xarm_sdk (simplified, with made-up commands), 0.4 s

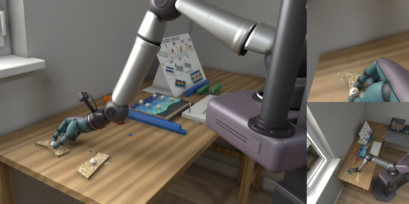R 480 492 24, -7 73 -68, 100 9 0, 6, tips 15 31 124, 16 60 125, 6 44 72, -10 40 64, -21 39 57. Camera -468 627 522, 84 -42 -35, -43 -90 6
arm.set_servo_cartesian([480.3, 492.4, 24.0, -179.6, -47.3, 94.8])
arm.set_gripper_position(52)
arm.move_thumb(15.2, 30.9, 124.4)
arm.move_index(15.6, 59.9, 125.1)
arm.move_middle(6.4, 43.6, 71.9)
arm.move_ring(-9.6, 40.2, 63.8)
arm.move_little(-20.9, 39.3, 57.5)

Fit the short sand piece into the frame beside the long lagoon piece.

arm.set_servo_cartesian([486.3, 469.6, 94.6, -179.7, -48.0, 86.3])
arm.set_gripper_position(0)
arm.move_thumb(16.2, 40.9, 121.7)
arm.move_index(17.1, 50.9, 122.5)
arm.move_middle(6.5, 43.7, 67.9)
arm.move_ring(-9.6, 40.2, 59.8)
arm.move_little(-20.8, 39.3, 54.7)
